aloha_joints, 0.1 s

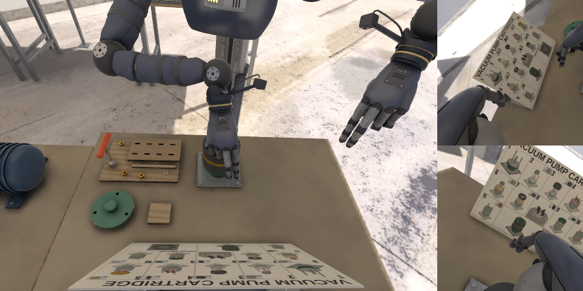R joints 52 10 -81 103 21 -79 76, 452 115 982, -5 17 -99, 97 26 0, 96, tips 15 -12 123, 24 106 124, 6 106 126, -10 40 66, -21 39 59. L joints 68 97 -68 125 90 -51 4, 422 370 1150, 0 0 -100, -91 42 0, 96, tips 15 12 123, 23 -105 125, 7 -106 126, -10 -40 66, -21 -39 60. Torso joints 837. Base. Camera 864 145 1490, -65 -11 -75, -23 97 6
[1.184, 1.701, -1.189, 2.181, 1.566, -0.898, 0.068, 1.00, 0.015, 0.012, 0.123, 0.023, -0.105, 0.125, 0.007, -0.106, 0.126, -0.010, -0.040, 0.066, -0.021, -0.039, 0.060, 0.909, 0.182, -1.415, 1.796, 0.369, -1.371, 1.326, 1.00, 0.015, -0.012, 0.123, 0.024, 0.106, 0.124, 0.006, 0.106, 0.126, -0.010, 0.040, 0.066, -0.021, 0.039, 0.059, 0.837, 0.000, 0.000, 0.000]

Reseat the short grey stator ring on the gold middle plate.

[1.184, 1.701, -1.189, 2.180, 1.566, -0.898, 0.067, 1.00, 0.015, 0.012, 0.123, 0.023, -0.106, 0.124, 0.007, -0.106, 0.126, -0.010, -0.040, 0.066, -0.021, -0.039, 0.059, 0.905, 0.182, -1.417, 1.792, 0.365, -1.366, 1.325, 1.00, 0.015, -0.012, 0.124, 0.023, 0.107, 0.124, 0.006, 0.106, 0.126, -0.010, 0.040, 0.065, -0.021, 0.039, 0.059, 0.837, 0.000, 0.000, 0.000]
